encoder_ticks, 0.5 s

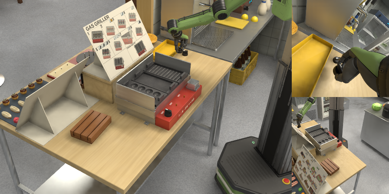R joints 27 30 38 -93 130, 378 -523 898, 2 1 -100, -87 -49 -2, 29, tips 15 25 124, 24 69 125, 6 69 125, -10 42 57. Torso joints 920. Base. Camera 1235 1281 2008, -27 -76 -60, -94 33 0
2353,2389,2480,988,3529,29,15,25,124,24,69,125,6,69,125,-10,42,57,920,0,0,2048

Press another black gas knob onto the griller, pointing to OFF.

2358,2386,2463,1002,3530,14,18,48,117,23,56,122,5,58,121,-10,42,57,931,0,0,2048
